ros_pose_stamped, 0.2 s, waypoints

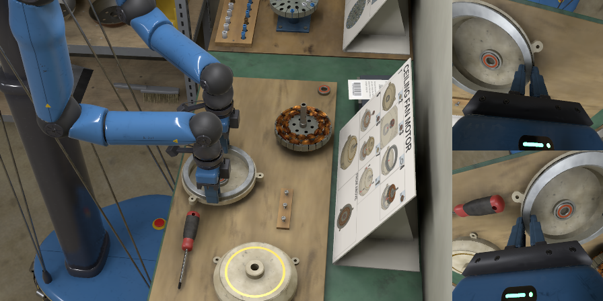R 363 -199 56, 1 0 -100, 0 100 0, 15. L 362 -39 57, 0 0 -100, -1 100 0, 15. Base. Camera 640 -1313 1436, -14 67 -73, 99 15 -6
right_pose: {position: {x: 0.3634, y: -0.1994, z: 0.0564}, orientation: {x: 0.001, y: 1.000, z: 0.002, w: 0.004}}
right_gripper: {position: 0.0150}
left_pose: {position: {x: 0.3617, y: -0.0387, z: 0.0571}, orientation: {x: -0.005, y: 1.000, z: 0.001, w: 0.001}}
left_gripper: {position: 0.0149}
base: {forward: 0.0000, left: 0.0000, turn_left: 0.000}

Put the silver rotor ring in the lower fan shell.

right_pose: {position: {x: 0.3623, y: -0.1989, z: 0.0551}, orientation: {x: -0.008, y: 1.000, z: 0.000, w: -0.001}}
right_gripper: {position: 0.0280}
left_pose: {position: {x: 0.3615, y: -0.0378, z: 0.0558}, orientation: {x: -0.002, y: 1.000, z: -0.003, w: -0.001}}
left_gripper: {position: 0.0279}
base: {forward: 0.0000, left: 0.0003, turn_left: 0.000}
